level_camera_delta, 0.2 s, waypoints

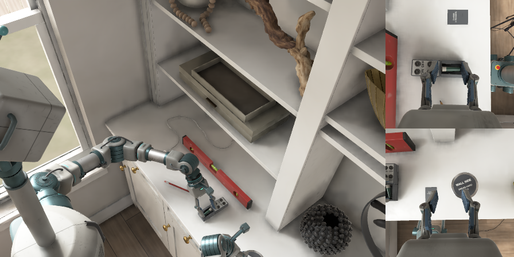R 160 1264 535, 45 83 33, 60 0 -80, 53. L 57 1323 718, 36 82 -45, -81 3 -58, 51. Base. Camera 1356, 0 75 66, 100 0 0

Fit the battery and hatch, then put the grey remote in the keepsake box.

R500500500 L499500500500500500508 B500500500
